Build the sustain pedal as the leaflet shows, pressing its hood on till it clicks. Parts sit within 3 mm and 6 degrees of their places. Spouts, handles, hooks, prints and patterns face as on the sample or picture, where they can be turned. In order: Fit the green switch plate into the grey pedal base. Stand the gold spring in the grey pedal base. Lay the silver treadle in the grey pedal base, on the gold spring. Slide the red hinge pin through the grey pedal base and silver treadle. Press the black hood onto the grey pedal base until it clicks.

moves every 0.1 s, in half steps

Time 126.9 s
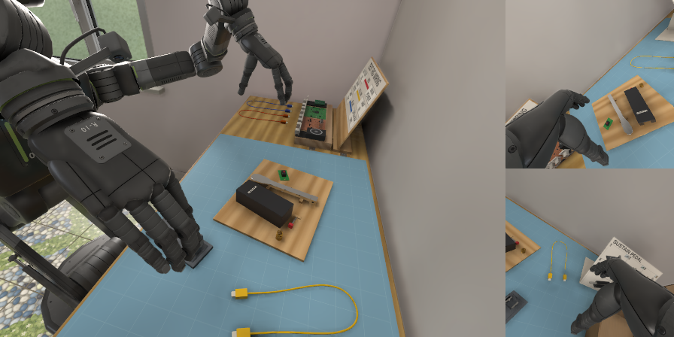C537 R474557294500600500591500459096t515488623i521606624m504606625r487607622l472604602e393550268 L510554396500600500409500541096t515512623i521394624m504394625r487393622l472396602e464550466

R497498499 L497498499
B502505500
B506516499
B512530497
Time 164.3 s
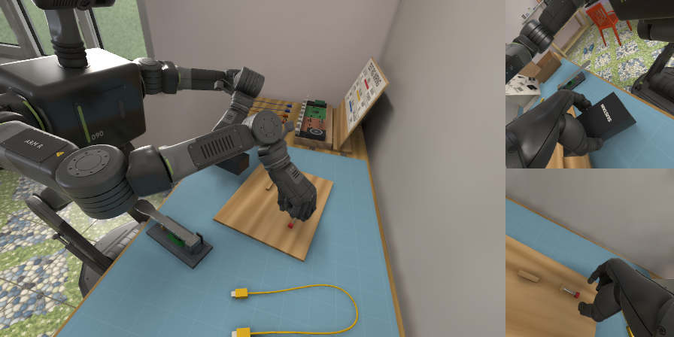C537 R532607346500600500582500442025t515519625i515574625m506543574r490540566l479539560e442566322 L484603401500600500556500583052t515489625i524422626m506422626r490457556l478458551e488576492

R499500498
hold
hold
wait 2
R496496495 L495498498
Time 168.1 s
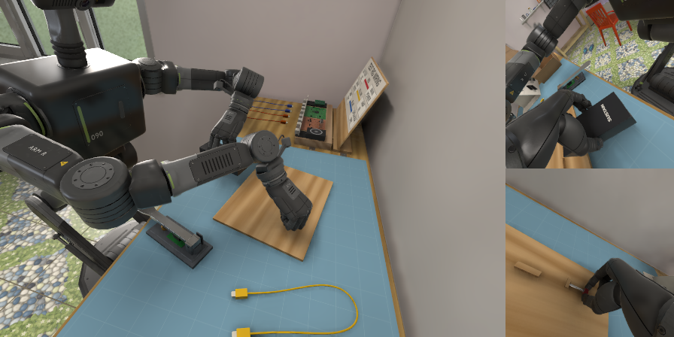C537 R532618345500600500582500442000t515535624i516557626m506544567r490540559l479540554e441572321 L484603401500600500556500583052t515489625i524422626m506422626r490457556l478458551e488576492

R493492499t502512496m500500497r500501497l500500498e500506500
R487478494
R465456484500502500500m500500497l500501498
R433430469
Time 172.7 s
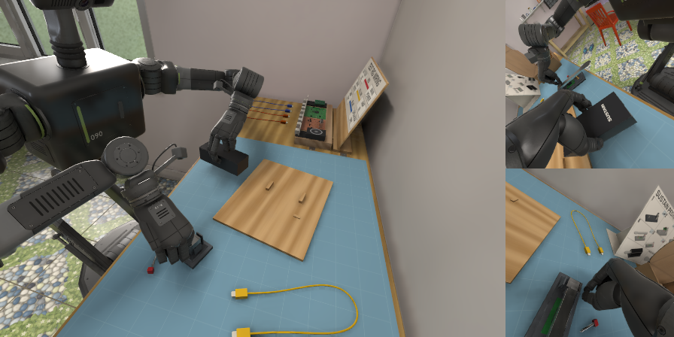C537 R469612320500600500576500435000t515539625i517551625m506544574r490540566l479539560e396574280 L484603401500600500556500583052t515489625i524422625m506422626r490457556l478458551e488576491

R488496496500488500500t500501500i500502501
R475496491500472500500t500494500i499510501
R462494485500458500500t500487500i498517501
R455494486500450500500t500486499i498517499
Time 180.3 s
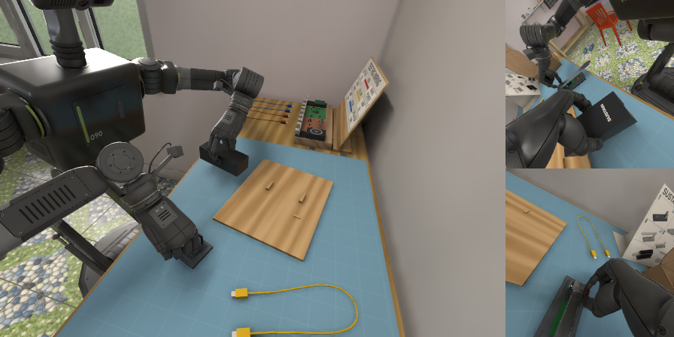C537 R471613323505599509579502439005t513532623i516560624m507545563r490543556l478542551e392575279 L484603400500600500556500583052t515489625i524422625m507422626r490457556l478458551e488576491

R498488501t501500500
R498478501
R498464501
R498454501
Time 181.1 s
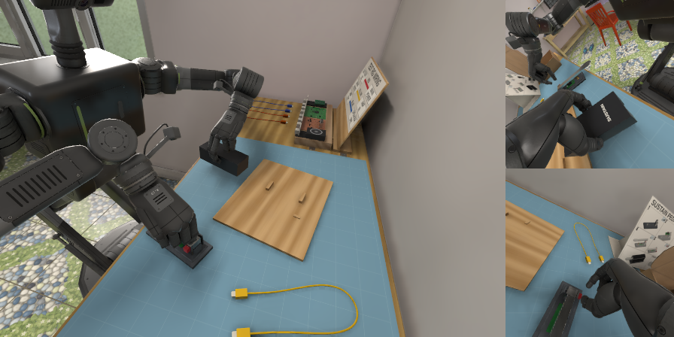C537 R471602323505599509579502439008t515531624i515563626m507544568r490541560l478540555e394571279 L484603401500600500556500583052t515489625i524422625m507422626r490457556l478458551e488576491

Ri500501500m499499505r500498504l501498503
Rm499500505l501499503
hold
Rm500500502r500500502l500500501
Rl500500501
Rr500501501l500500501
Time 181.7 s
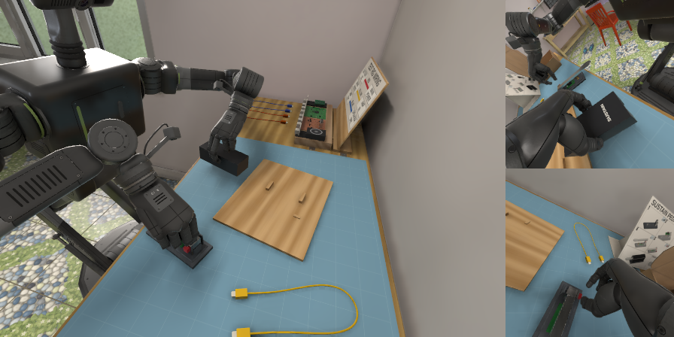C537 R471602323505599509579502439009t515530624i515564625m506543574r490540565l479539559e394571279 L484603401500600500556500583052t515489625i524422625m507422626r490457556l478458551e488576491

Rr500501501
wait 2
R490478485 L494484491
R480458467 L491472478
R468434446 L480472445
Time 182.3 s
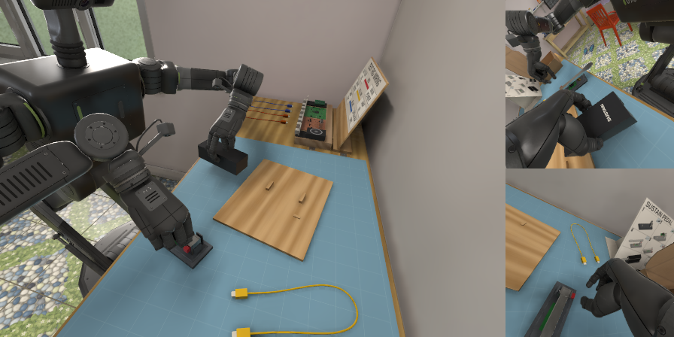C537 R469597319505599509579501439009t515530624i515564625m506543574r490540566l479539559e391569278 L483600398500600500556500583052t515489625i524422625m507422626r490457556l478458551e489575489

R459422437 L471484412
R456412427 L462492384
R455410425 L457496371497500499500e527492379
R456410427 L454496363
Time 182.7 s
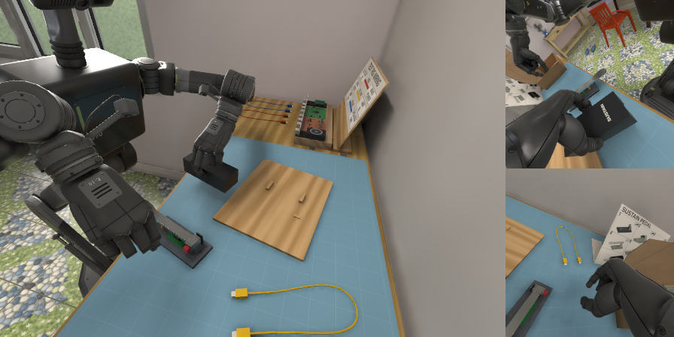C537 R461580305505599509579501439009t515530624i515564625m506543574r490540566l479539559e379563275 L476599374500600500556500583052t515489625i524422625m507422626r490457556l478458551e495575469

R455414432 L454496363
R462426444 L456496363497500499500
R472444457 L457498366
R485468478 L461498376497500497500e478484380
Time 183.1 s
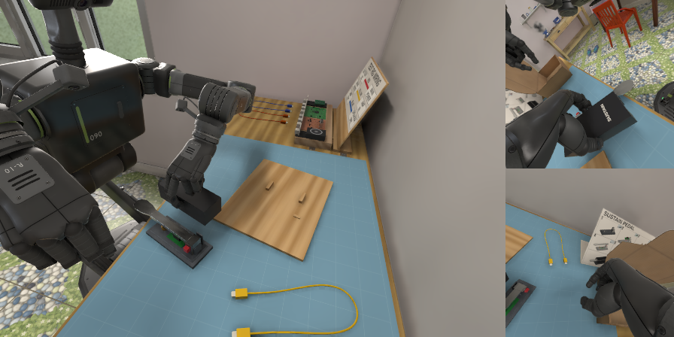C537 R454567294505599509579502439009t515530624i515564625m506543574r490540566l479539559e371559274 L467599347500600500556500583052t515489625i524422625m507422626r490457556l478458551e495573442

L466502393e473484396
L476508430
L487514462
L497510488
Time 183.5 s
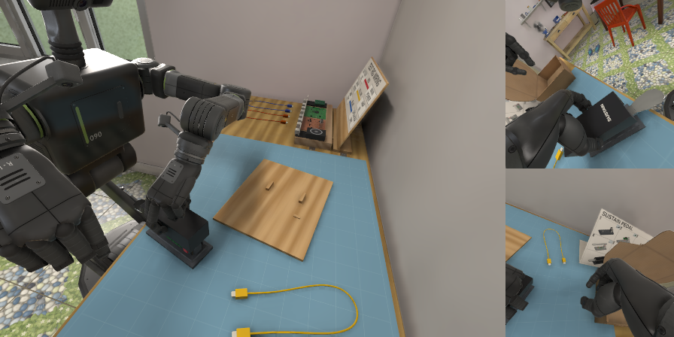C537 R454567293505599509579502439009t515530624i515564625m506543574r490540566l479539559e371559274 L463601334501600499556500583052t515489625i524422625m507422626r490457556l478458551e490571427

L499502498
hold
hold
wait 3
R500496504 L500498506
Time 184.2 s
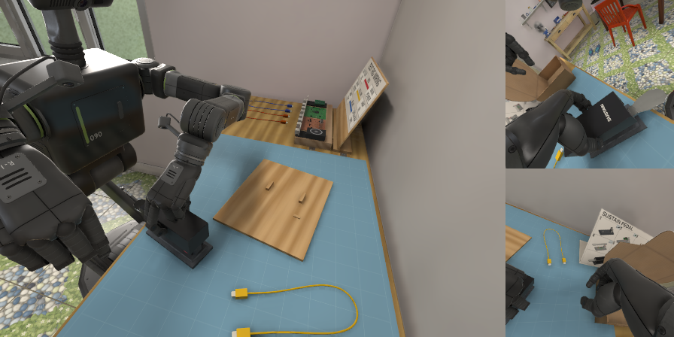C537 R454567293505599509579502439009t515530624i515564625m506543574r490540566l479539559e371559274 L463601333501600499556500583052t515489625i524422625m507422626r490457556l478458551e490572427

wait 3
L499496503
hold
hold
L498500505500502500500
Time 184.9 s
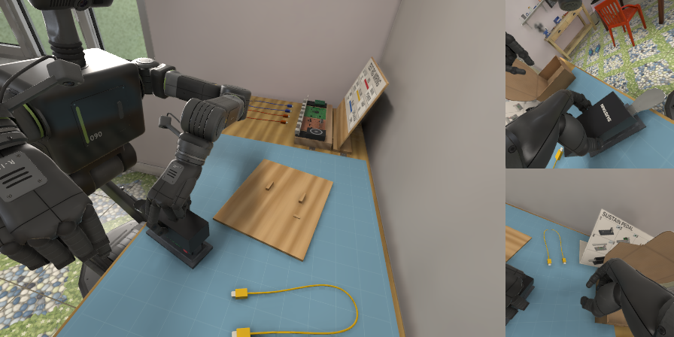C537 R454567293505599509579502439009t515530624i515564625m506543574r490540566l479539559e371558274 L463601334501600499556500583052t515489625i524422625m507422626r490457556l478458551e490572427

L498506505502504499500
L498510505
L497514503
L499518503
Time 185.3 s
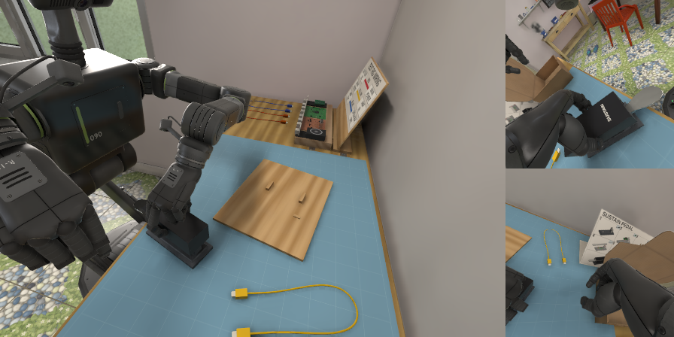C537 R454567293505599509579502439009t515530624i515564625m506543574r490540566l479539559e371558274 L463604334502600499558499582052t515489625i524422625m507422626r490457556l478458551e490573427

L499524503500498500500
L499526503
L500524504
L500518504
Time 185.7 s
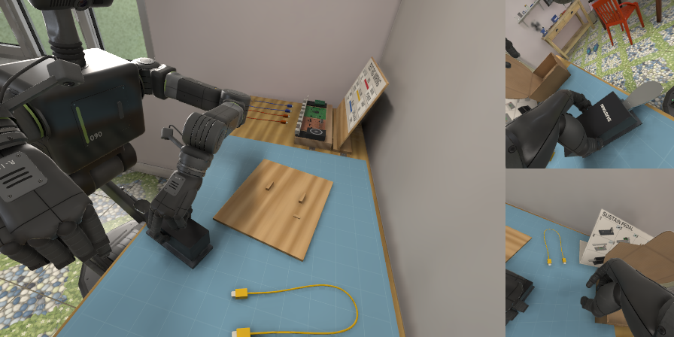C537 R454567293505599509579502439009t515530624i515564625m506543574r490540566l479539559e371559274 L463609335502600500557499582052t515489625i524422625m507422626r490457556l478458551e490576428

L499516503
L498510501
L499506503499498498500
L499502503i498523494m498522493
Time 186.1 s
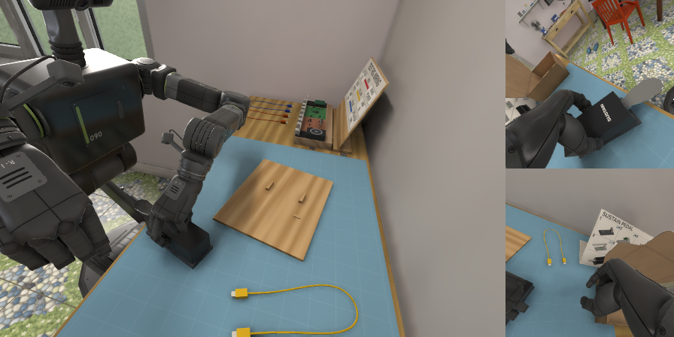C537 R454567293505599509579502439009t515530624i515564625m506543574r490540566l479539559e371558274 L463612334502600499556499583052t515489625i524422625m507422626r490457556l478458551e490577428

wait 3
L500500504
L500504504
L501510504
L501514502500500500500
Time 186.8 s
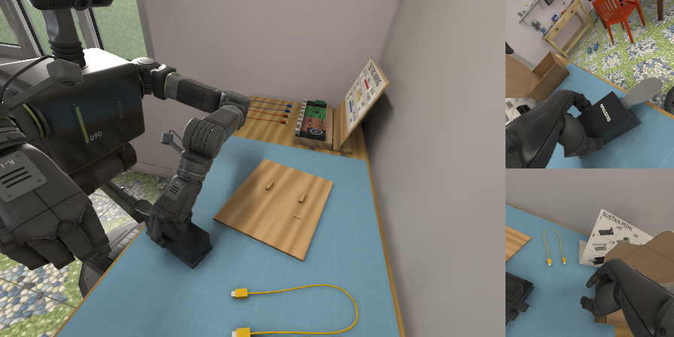C537 R454567293505599509579502439009t515530624i515564625m506543574r490540566l479539559e371558274 L463612334502600499556500583051t515489625i523422625m505422626r490457556l478458551e490578428

L501518502
L501522504
L501526504
L501530504t504456487i498522496m501522493
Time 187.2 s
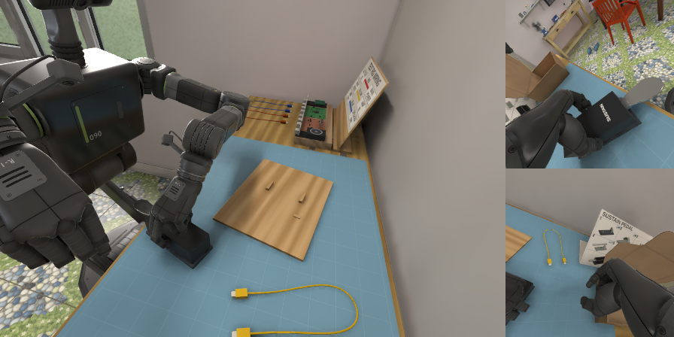C537 R454567294505599509579501439009t515530624i515564625m506543574r490540566l479539559e371559274 L463612334502600498556500583051t515489625i523423625m505423625r490457556l478458551e490578428

R501498502 L501534504
L501538504
L502540506
L502540506
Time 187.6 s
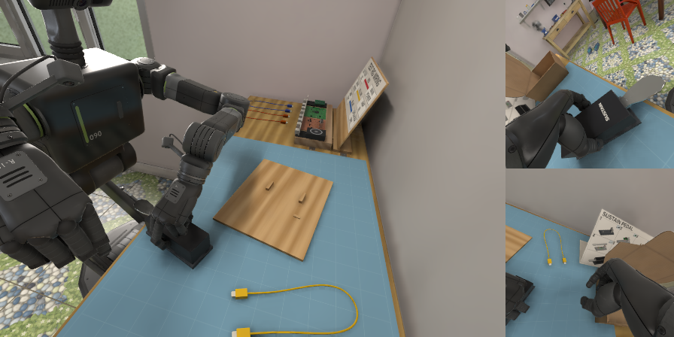C537 R454567294505599509579502439009t515530624i515564625m506543574r490540566l479539559e371559274 L463614334502600498556500583051t515490624i523424625m507424625r490457556l478458551e490580428

L502538506e500512504
L502542506
L502538506
L502540506
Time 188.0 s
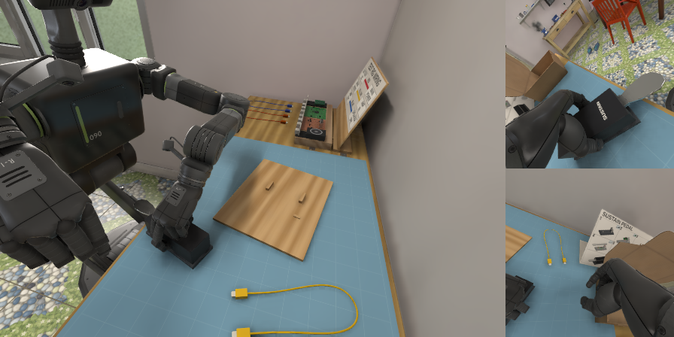C537 R454567294505599509579501439009t515530624i515564625m506543574r490540566l479539559e371559274 L463617334502600498556500583051t515490624i523424625m507424625r490457556l478458551e490580429

L502538506
hold
hold
L502524506
L502512506
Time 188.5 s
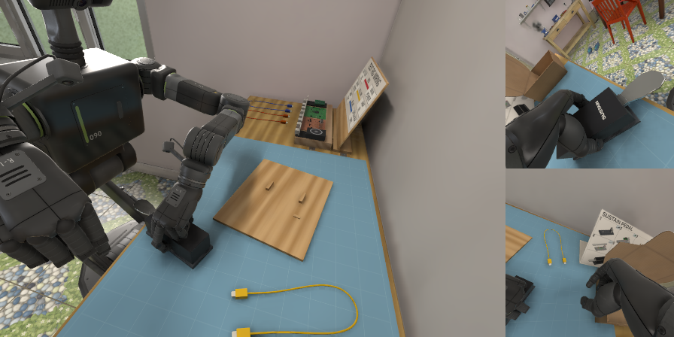C537 R454567294505599509579501439009t515530624i515564625m506543574r490540566l479539559e371559274 L463617334503600498556501583052t515490624i523424625m507424625r490457556l478458551e490580429

L502500506
L502492506
L502490506
hold
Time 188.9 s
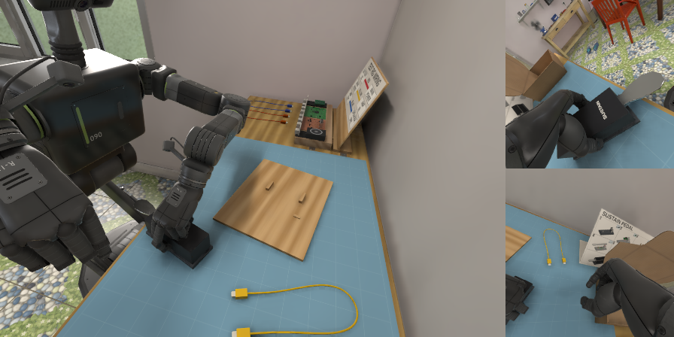C537 R454567293505599509579502439009t515530624i515564625m506543574r490540566l479539559e371559274 L463616334502600499556500583052t515489624i523423625m507423625r490457556l478458551e490580429

L500492504
hold
hold
L499496503t502468494i499516497m499516496
Lt500490499i500505499m500505499
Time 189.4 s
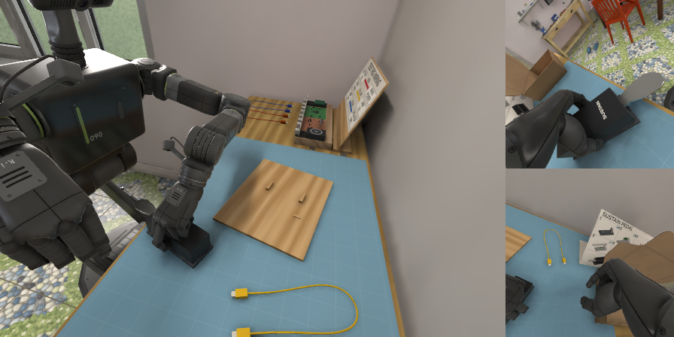C537 R454567293505599509579501439009t515530624i515564625m506543574r490540566l479539559e371558274 L463616334502600499556500583052t515490624i523423626m507423625r490457556l478458551e490580429

Lt500501500i500499500m500499500
Lt500501500i500498500m500499500
Lt500501500i500498500m500498500
Lt500501500i500498500m500498500
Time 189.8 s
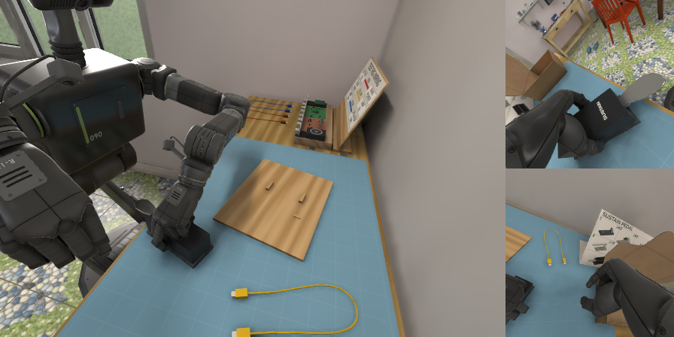C537 R454567294505599509579501439009t515530624i515564625m506543574r490540566l479539559e371558274 L463616334502600499556500583057t515492624i523421626m507421626r490457556l478458551e490580429

L499498503t500504500i500495500m500494500r500501502l500501501
L499492503t500507500i500490500m499490500r500502504l500501503
L499478503t500510500i500485500m499486500r500503505l501502506
L499460503t500507500i500489500r500501506l500500504
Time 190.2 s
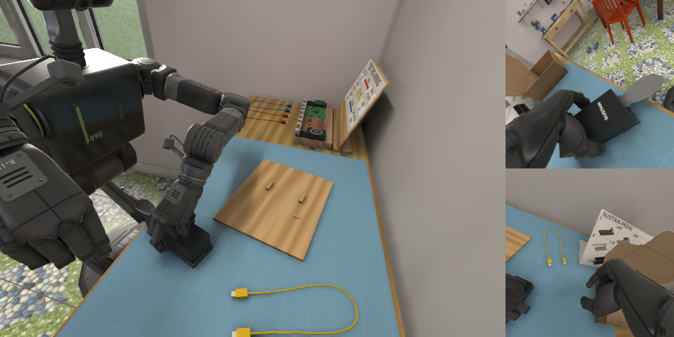C537 R454567294505599509579502439009t515530624i515564625m506543574r490540566l479539559e371559274 L463614334502600499556499583074t515499624i524410626m507410626r490459559l478460554e490579429

L499438503t500503500l500500502
L499420503r500499503l500500502
L499412503t500499500r500500502e500448489
L499414503r500500502e500446489
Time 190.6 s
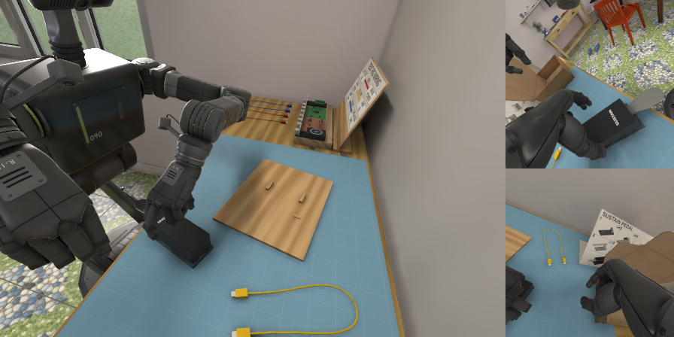C537 R454567294505599509579502439009t515530624i515564625m506543574r490540566l479539559e371558274 L463602334502600499556499583083t515502624i524404626m507405626r490459564l478460557e490571427

L499430503l500500502
L499452503r500501501
L501474502r500501501
Ll501501501
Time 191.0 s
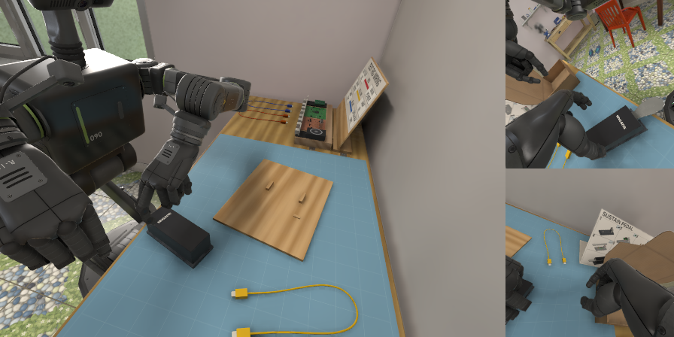C537 R454567293505599509579502439009t515530624i515564625m506543574r490540566l479539559e371559274 L463590334502600499556499583082t515502624i524404626m507405626r490460566l478460559e490565426

L499498503
hold
hold
hold
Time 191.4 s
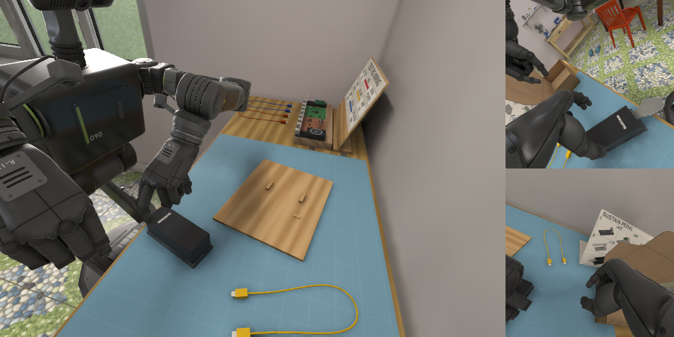C537 R454567294505599509579502439009t515530624i515564625m506543574r490540566l479539559e371559274 L463590334502600499556499583082t515502624i524404626m507405626r490460566l479461560e490565426

hold
hold
hold
hold
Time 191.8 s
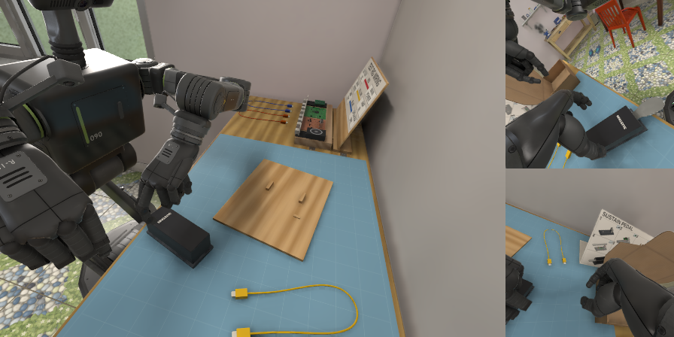C537 R454567294505599509579502439009t515530624i515564625m506543574r490540566l479539559e371559274 L463590334502600499556499583082t515502624i524404626m507405626r490460566l479461560e490565426

done
